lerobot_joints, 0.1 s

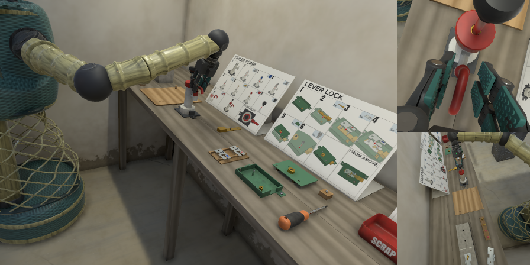R joints 128 88 69 86 114 102 -75, 596 -712 1009, 8 40 -91, 98 -18 0, 35. Torso joints 517. Camera -169 -1532 1348, 63 63 -45, 75 -65 13
{"j1.pos": 128.4, "j2.pos": 87.9, "j3.pos": 68.6, "j4.pos": 86.4, "j5.pos": 114.0, "j6.pos": 101.8, "j7.pos": -75.5, "grip.pos": 31, "t1.pos": 517.2}

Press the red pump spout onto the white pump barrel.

{"j1.pos": 129.0, "j2.pos": 87.5, "j3.pos": 69.0, "j4.pos": 86.5, "j5.pos": 114.2, "j6.pos": 102.6, "j7.pos": -74.7, "grip.pos": 31, "t1.pos": 517.2}
